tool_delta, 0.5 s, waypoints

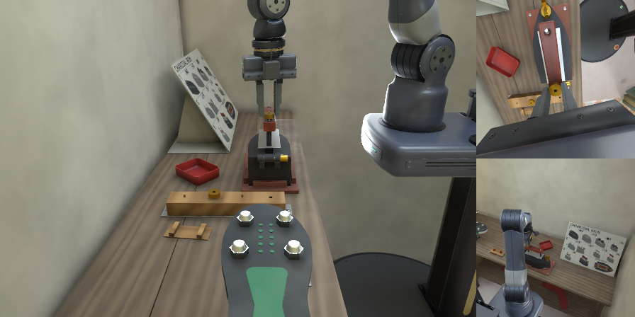R 62 220 766, 1 100 0, 100 -1 8, 24. Base. Camera 412, -1 40 92, 100 4 0

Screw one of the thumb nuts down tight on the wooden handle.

R500500500500500624476
